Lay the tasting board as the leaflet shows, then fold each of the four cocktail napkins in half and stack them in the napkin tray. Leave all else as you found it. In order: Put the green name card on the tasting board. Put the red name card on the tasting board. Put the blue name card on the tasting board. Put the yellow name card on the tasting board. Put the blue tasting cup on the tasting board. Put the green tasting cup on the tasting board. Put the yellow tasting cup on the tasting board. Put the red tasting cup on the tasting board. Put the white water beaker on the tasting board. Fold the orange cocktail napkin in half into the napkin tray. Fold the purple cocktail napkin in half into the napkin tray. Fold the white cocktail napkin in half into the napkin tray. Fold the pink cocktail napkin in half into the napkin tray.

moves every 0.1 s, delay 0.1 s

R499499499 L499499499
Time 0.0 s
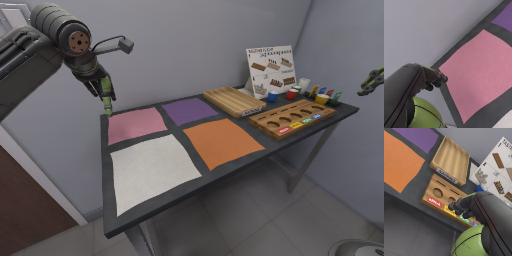C535 R607533322500600500463500593096t515488623i521606624m504606625r487607622l472604602e623534245 L434551355500600500537500407096t515512623i521394624m504394625r487393622l472396602e403539277 E479535

E491503
E468511
E436522
E403534
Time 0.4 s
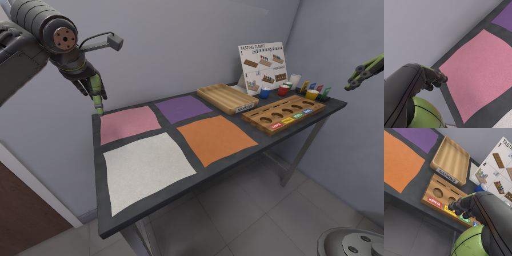C537 R596532334500600500452500588096t515488623i521606624m504606625r487607622l472604602e620534260 L419550347500600500548500412096t515512623i521394624m504394625r487393622l472396602e398538266 E472537

E377542
E364547
E364547
E378542
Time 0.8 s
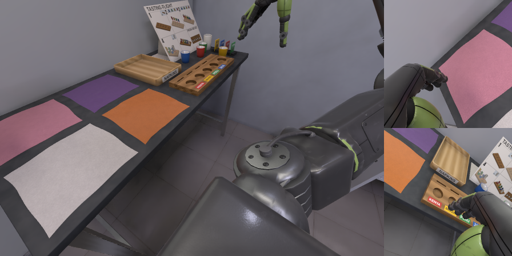C548 R525528371500600500413500549096t515488623i521606624m504606625r487607622l472604602e584529321 L368546289500600500587500451096t515512623i521394624m504394625r487393622l472396602e393534209 E440548

E404533
E440521
hold
hold
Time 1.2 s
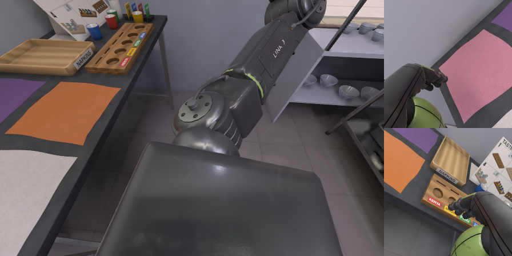C555 R477526374500600500402500518096t515488623i521606624m504606625r487607622l472604602e550527346 L356543244500600500598500482096t515512623i521394624m504394625r487393622l472396602e406531177 E421555

hold
hold
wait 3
R499497499 L500498499
R499492499e500494500 L500493499e500493501
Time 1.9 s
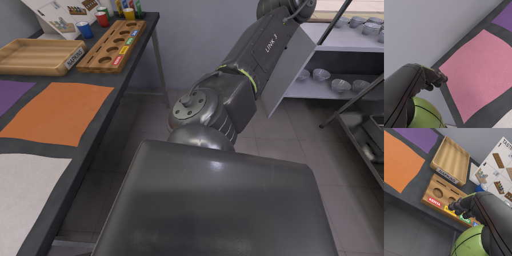C555 R475526374500600500401500517096t515488623i521606624m504606625r487607622l472604602e548527347 L356543243500600500599500483096t515512623i521394624m504394625r487393622l472396602e406531176 E420555

R500487499e500488500 L500487499e500487501
R500482499e500483500 L500482499e500483501
R500478499e499480500 L499479499e500480502
R500475499e498478501 L499476499e501477502
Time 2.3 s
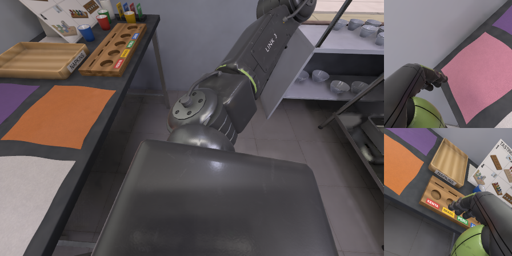C555 R475525374500600500401500517096t515488623i521606624m504606625r487607622l472604602e548525347 L356543243500600500599500483096t515512623i521394624m504394625r487393622l472396602e406530176 E420555

R500476499e499479501 L500477499e500478502
R500476499e499479500 L500477499e500479501
R500479499e500481500 L500480499e500480501
R500481498e500482500 L500481499e500481501
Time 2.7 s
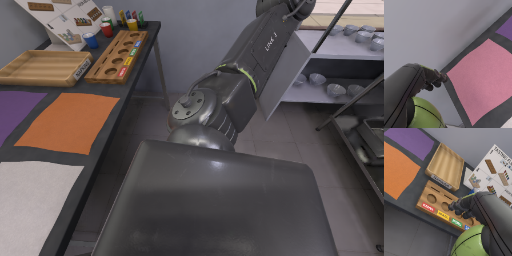C555 R475524374500600500401500517096t515488623i521606624m504606625r487607622l472604602e547525347 L356541243500600500599500483096t515512623i521394624m504394625r487393622l472396602e407529177 E420555

R500481499e500482500 L500481499e500481500
R500481499e500482500 L501481499e500482500
R500481499e500482500 L500482498e500482500
R500481498e500482500 L500482498e500482500
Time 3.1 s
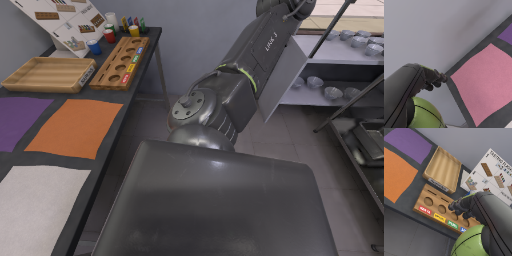C555 R475524374500600500401500517096t515488623i521606624m504606625r487607622l472604602e548525347 L356542243500600500599500483096t515512623i521394624m504394625r487393622l472396602e407529176 E420555

R501479498e500482501 L500480499e500481501
R501478499e500480501 L501479499e500480501
R500479499e500480500 L501479499e500479501
R500480499e500481500 L500480499e500481501
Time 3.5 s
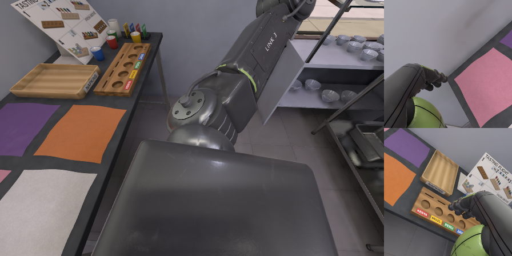C555 R475524374500600500401500517096t515488623i521606624m504606625r487607622l472604602e548525347 L356542243500600500599500483096t515512623i521394624m504394625r487393622l472396602e407529176 E420555

R500479499e500481500 L500479499e500480501
R501478499e500480500 L501479499e500479501
R501479498e500481500 L501479498e500480500
R501480498e500481500 L500480498e500481501
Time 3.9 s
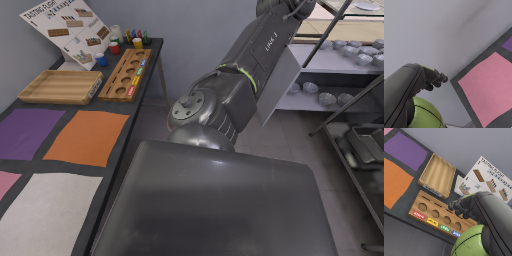C555 R475524374500600500401500517096t515488623i521606624m504606625r487607622l472604602e548525347 L356542243500600500599500483096t515512623i521394624m504394625r487393622l472396602e407529176 E420555

R500481498e500482501 L500482498e500482501
R500484499e501484501 L501485499e499483499
R501490499e502489500 L501490499e499488499
R501495498
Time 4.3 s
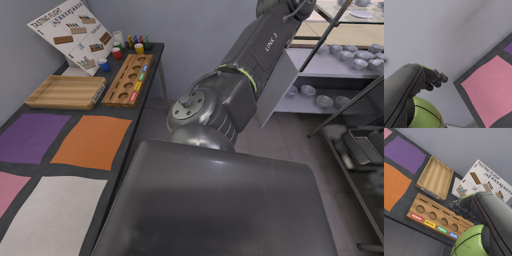C555 R475525374500600500401500517096t515488623i521606624m504606625r487607622l472604602e548527347 L356543243500600500599500483096t515512623i521394624m504394625r487393622l472396602e407531176 E420555

hold
hold
hold
hold
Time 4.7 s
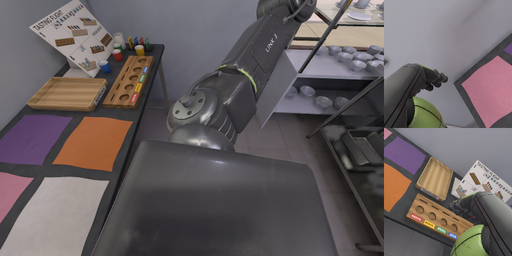C555 R475525374500600500401500517096t515488623i521606624m504606625r487607622l472604602e548527347 L356544243500600500599500483096t515512623i521394624m504394625r487393622l472396602e407531176 E420555

E501500
E516499
E543496
E577494
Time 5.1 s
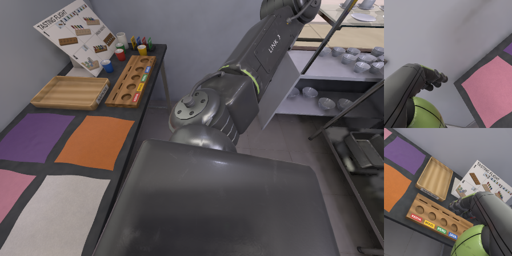C555 R484526375500600500403500523096t515488623i521606624m504606625r487607622l472604602e556527343 L357544252500600500597500477096t515512623i521394624m504394625r487393622l472396602e403531182 E424555

E608491
E630489
E641488
E638489
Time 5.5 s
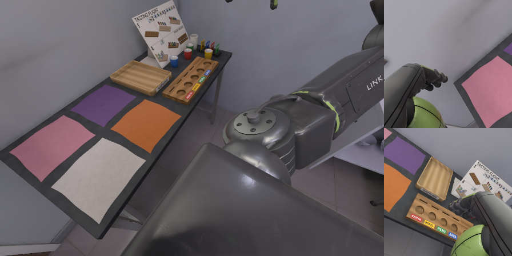C552 R557526362500600500427500568096t515488623i521606624m504606625r487607622l472604602e603528299 L385544318500600500573500432096t515512623i521394624m504394625r487393622l472396602e391532234 E453552

L500498498 E623490
R500499498 E595493
E560495
hold
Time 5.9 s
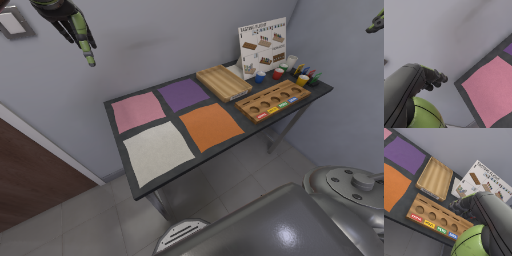C550 R609527322500600500465500594096t515488623i521606624m504606625r487607622l472604602e623528245 L436545359500600500535500406096t515512623i521394624m504394625r487393622l472396602e404533281 E480550

hold
hold
hold
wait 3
B500498500
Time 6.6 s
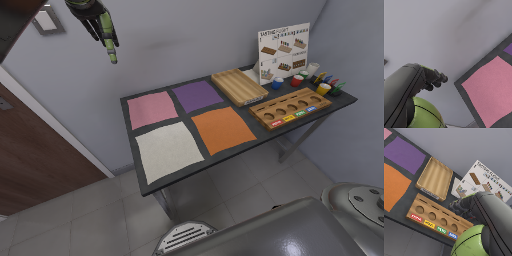C550 R613527318500600500469500595096t515488623i521606624m504606625r487607622l472604602e623529240 L441545361500600500532500405096t515512623i521394624m504394625r487393622l472396602e406533285 E482550

B500494501
B501489501
B501484502
B501478502
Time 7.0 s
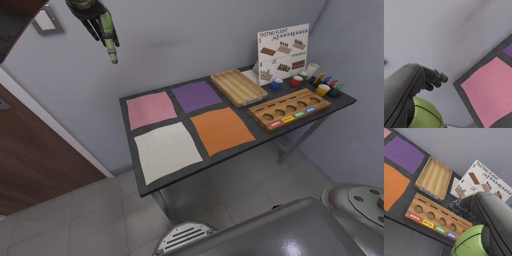C550 R613527318500600500469500595096t515488623i521606624m504606625r487607622l472604602e624529240 L442545361500600500532500405096t515512623i521394624m504394625r487393622l472396602e407533285 E482550

B501474503
B502469503
B502466503
B502462504
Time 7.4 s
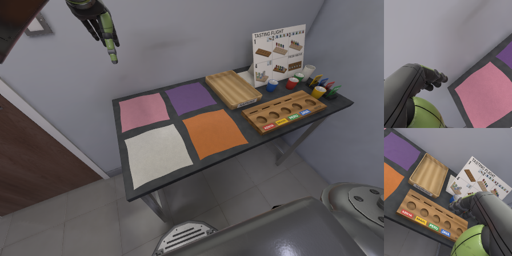C550 R613527318500600500469500595096t515488623i521606624m504606625r487607622l472604602e624529240 L442545361500600500532500405096t515512623i521394624m504394625r487393622l472396602e407533285 E482550

B502458505
B502454505
B503451505
B503449505
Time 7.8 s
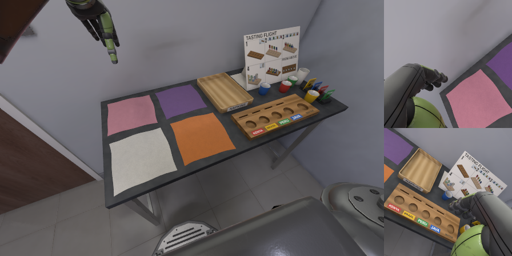C550 R613527318500600500469500595096t515488623i521606624m504606625r487607622l472604602e624529240 L442545361500600500532500405096t515512623i521394624m504394625r487393622l472396602e407533285 E482550

B503447505
B503444506
B503442506
B503441506
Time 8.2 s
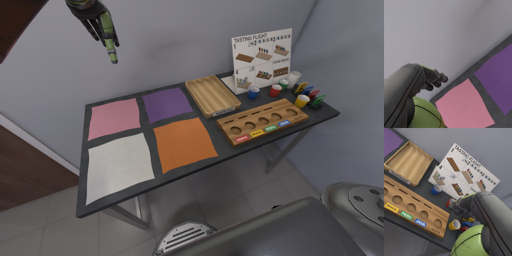C550 R613527318500600500469500595096t515488623i521606624m504606625r487607622l472604602e624529240 L441545361500600500532500405096t515512623i521394624m504394625r487393622l472396602e407533285 E482550

B503442506
B503441506
B503440506
B503441506
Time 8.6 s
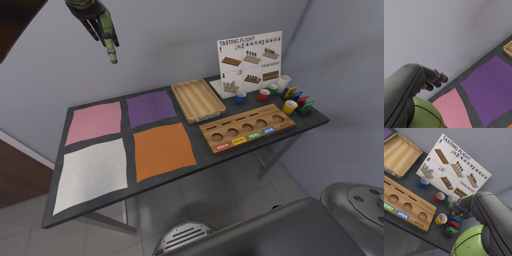C550 R613527318500600500469500595096t515488623i521606624m504606625r487607622l472604602e624529240 L441545361500600500532500405096t515512623i521394624m504394625r487393622l472396602e406533285 E482550

B503443506
B503444506
B503446506
B503448506
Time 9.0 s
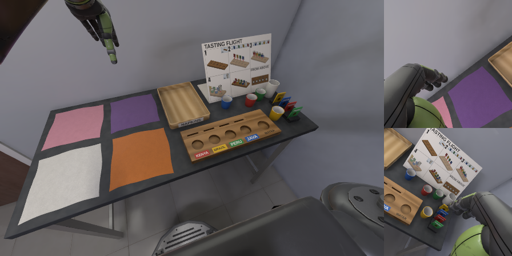C550 R613527318500600500469500595096t515488623i521606624m504606625r487607622l472604602e623528240 L441545361500600500532500405096t515512623i521394624m504394625r487393622l472396602e406533285 E482550

B503450505
B503454504
B503457504
B502461504
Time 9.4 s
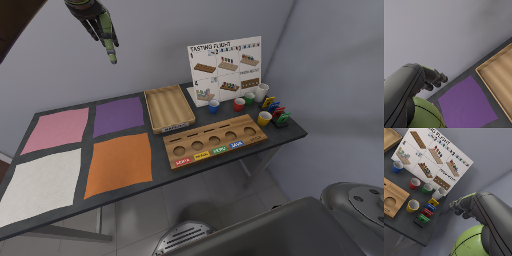C550 R612527318500600500469500595096t515488623i521606624m504606625r487607622l472604602e623528240 L441545361500600500532500405096t515512623i521394624m504394625r487393622l472396602e405533285 E482550

B501465504
B501469504
B501473503
B501478502
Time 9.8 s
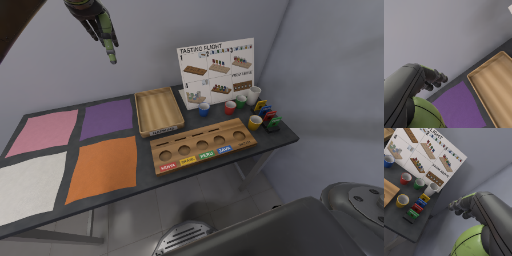C550 R612527317500600500469500595096t515488623i521606624m504606625r487607622l472604602e623528240 L441545361500600500532500405096t515512623i521394624m504394625r487393622l472396602e405533285 E482550

B501483502
B501487501
B501493501
hold
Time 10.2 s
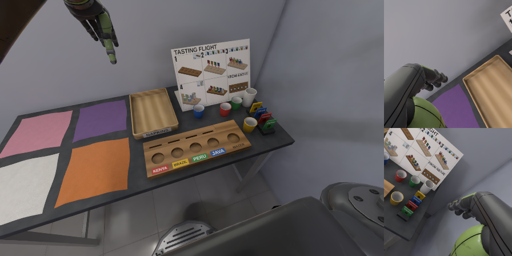C550 R612527317500600500469500595096t515488623i521606624m504606625r487607622l472604602e622528240 L441545361500600500532500405096t515512623i521394624m504394625r487393622l472396602e405533284 E482550

hold
hold
hold
hold
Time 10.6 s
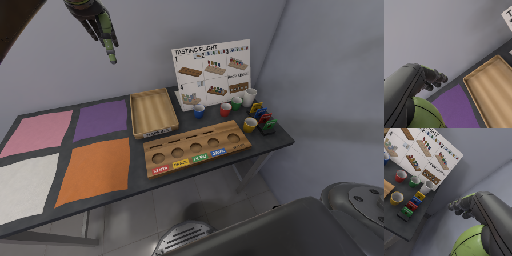C550 R613527318500600500469500595096t515488623i521606624m504606625r487607622l472604602e624529240 L441545361500600500532500405096t515512623i521394624m504394625r487393622l472396602e406533285 E482550

hold
hold
hold
R498498498
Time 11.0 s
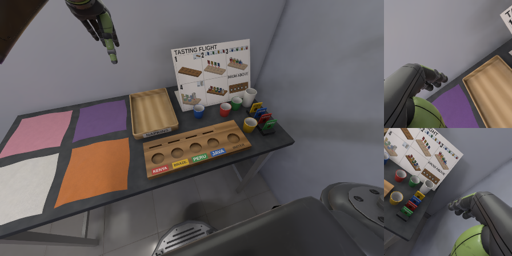C550 R613527318500600500469500595096t515488623i521606624m504606625r487607622l472604602e623529240 L441545361500600500532500405096t515512623i521394624m504394625r487393622l472396602e406533285 E482550

L499499498
Ri501500500r500489501l500498501
Ri502500500m501500500r500458494l502476507
Ri502500500m502500500r502437467l506446496
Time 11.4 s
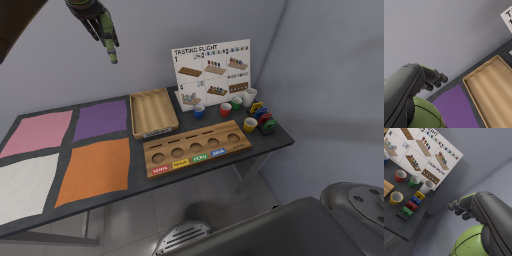C550 R613527318500600500469500595096t515488623i522605624m504606625r487590622l472598605e623529240 L441545361500600500532500405096t515512623i521394624m504394625r487393622l472396602e406533285 E482550

Rm502500500r503449447l507439468
Rr502477457l505461455
Rl501489465
Rr500500496l500500486
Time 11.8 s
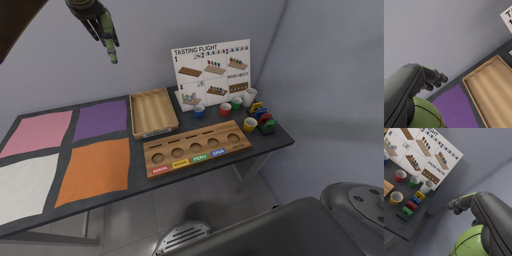C550 R613527318500600500469500595096t515488623i523606624m506606625r490540571l479538566e623529240 L441545361500600500532500405096t515512623i521394624m504394625r487393622l472396602e406533285 E482550

Rt500501500i501499500m500499500r500501495l500501493
R498504501t500512501i500485501m500488500
R495511506i500485501
R491520512500501500500t500514501i500487500m500488500
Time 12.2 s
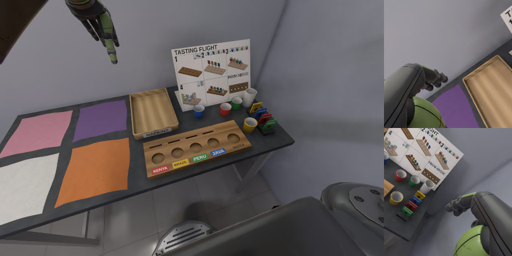C550 R612530319500600500469500595083t515497624i523593625m506597625r490540566l478539559e624530241 L441545361500600500532500405096t515512623i521394624m504394625r487393622l472396602e406533285 E482550

R488527516t500512500i500489500m500488500
R487530518t500513500i500488500m500488500
R486531519501501500500t500513500i500488500m500488500
R487531519t500512500i500488500m500488500
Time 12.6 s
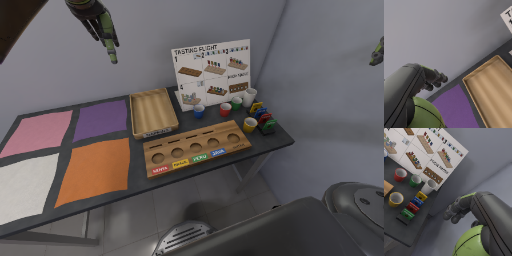C550 R607543327500600500470500595054t515512624i523579625m506583625r490540566l478539559e625534242 L441545361500600500532500405096t515512623i521394624m504394625r487393622l472396602e406533285 E482550

R487531518t500510500i500488500m500488500
R486531518500501500500t500509500i500495500m500488500
R486531519t500508500i500495500m500495500
R487531519501501499500t500503500m500496500
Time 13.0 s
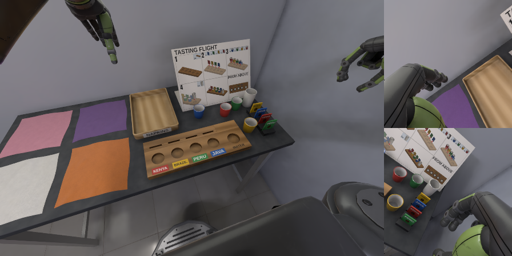C550 R601558336500600499471500596030t515524625i523569625m506569626r490540566l478539559e626537245 L441545361500600500532500405096t515512623i521394624m504394625r487393622l472396602e406533285 E482550

R487531519t500499500i500499500m500499500
R487531518500501500500t501508498i500496499m500494498r500500499l501500499
R487531518t500502500i500499500m500499500r500499500l501500500
R487531519501501500500t500508498i500496499m500496499r500500499l500500499
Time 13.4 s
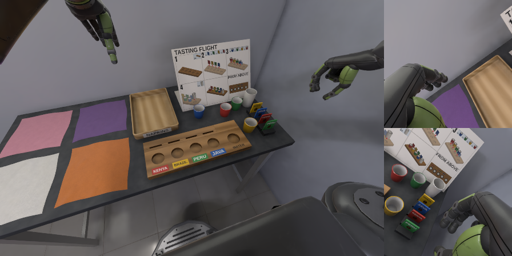C550 R595572345500600499472501596021t516529624i523565625m506565624r490540566l479539559e627538251 L441545361500600500532500405096t515512623i521394624m504394625r487393622l472396602e406533285 E482550

R487531519t499498501i500502501m500502501r500500501l500500501
R488528517501501500500i500502500
R490524514
R492518511500501499500
